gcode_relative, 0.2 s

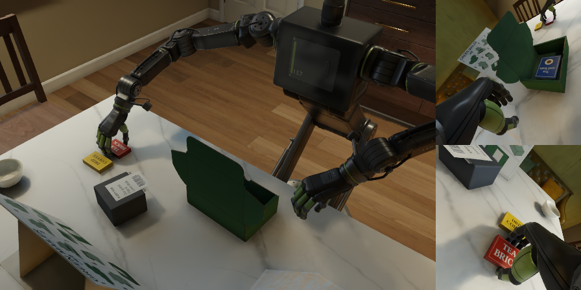R 544 -476 765, 0 0 -100, 100 -1 0, 51, tips 15 13 124, 21 79 125, 4 79 125, -13 78 122, -28 75 109. L 506 236 920, 9 -10 -99, -66 74 -13, 31, tips 15 -24 125, 21 -70 125, 4 -69 125, -12 -71 121, -27 -73 109. Base. Camera 1212 499 1713, -61 -48 -64, -62 78 1

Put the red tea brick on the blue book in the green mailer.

T1 G91 G1 X-6.5 Y20.1 Z24.3 A-0.2 B0.0 C-0.2 S36.4
T2 G91 G1 X0.2 Y-0.3 Z0.0 A0.0 B0.0 C0.0 S30.8
